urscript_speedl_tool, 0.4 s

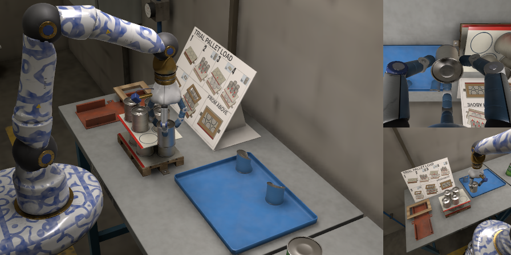R -67 847 1308, 0 100 0, 5 0 100, 48, tips 0 -33 146, 28 16 146, -28 16 146. Base. Camera 1048, 0 55 84, 100 -1 0

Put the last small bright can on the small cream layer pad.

speedl(in_tool([0.123, 0.141, 0.036, 0.00, 0.00, 0.00]), a=5)
rq_move(195)
set_thumb([0.000, 0.000, 0.000])
set_index([0.000, 0.000, 0.000])
set_middle([0.000, 0.000, 0.000])
set_base([0.000, 0.000, 0.000])
